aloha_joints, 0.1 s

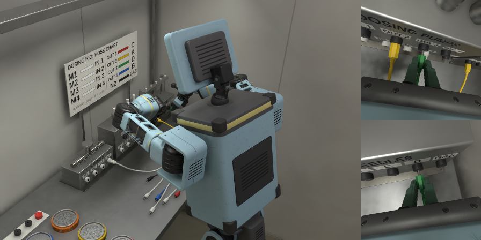R joints 98 43 -105 65 77 -42 11, 679 -381 67, 53 0 -85, 29 -94 18, 15. L joints 107 -1 -109 74 -115 66 -76, 579 -57 116, 51 -1 -86, 28 -95 17, 15. Torso joints 489. Base. Camera -768 1066 1218, 59 -62 -51, -70 -71 4
[1.861, -0.016, -1.905, 1.298, -2.004, 1.152, -1.319, 0.14, 1.708, 0.755, -1.827, 1.131, 1.342, -0.731, 0.197, 0.14, 0.489, 0.000, 0.000, 0.000]

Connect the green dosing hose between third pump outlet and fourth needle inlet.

[1.848, -0.021, -1.901, 1.220, -1.987, 1.126, -1.387, 0.00, 1.702, 0.734, -1.818, 1.092, 1.367, -0.732, 0.158, 0.00, 0.489, 0.000, 0.000, 0.000]
